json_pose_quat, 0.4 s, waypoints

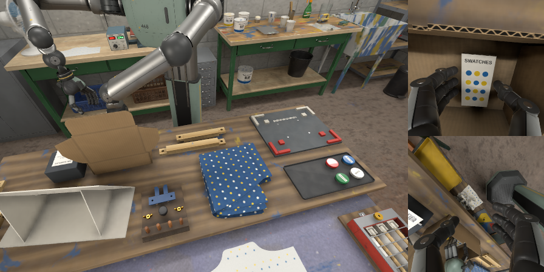R 416 -295 148, 0 18 -98, -100 0 0, 62, tips 0 -41 145, 23 39 147, 0 39 147, -23 39 147. L 524 -18 20, 0 -1 -100, -50 87 -1, 66, tips 0 42 145, 23 -41 146, 0 -41 146, -23 -41 146. Base. Camera 1013 472 717, -68 -20 -71, -27 96 -1
{"right": {"position": [0.416, -0.295, 0.148], "rotation": [0.063, -0.703, 0.706, 0.062], "gripper": 0.062, "thumb": [0.000, -0.041, 0.145], "index": [0.023, 0.039, 0.147], "middle": [0.000, 0.039, 0.147], "ring": [-0.023, 0.039, 0.147]}, "left": {"position": [0.524, -0.018, 0.020], "rotation": [0.002, -0.259, 0.966, -0.003], "gripper": 0.066, "thumb": [0.000, 0.042, 0.145], "index": [0.023, -0.041, 0.146], "middle": [0.000, -0.041, 0.146], "ring": [-0.023, -0.041, 0.146]}, "base": [0.000, 0.000, 0.000]}

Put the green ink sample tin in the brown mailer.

{"left": {"position": [0.518, -0.008, 0.097], "rotation": [0.001, -0.259, 0.966, -0.003], "gripper": 0.064, "index": [0.023, -0.041, 0.147], "middle": [0.000, -0.040, 0.147], "ring": [-0.023, -0.040, 0.147]}}
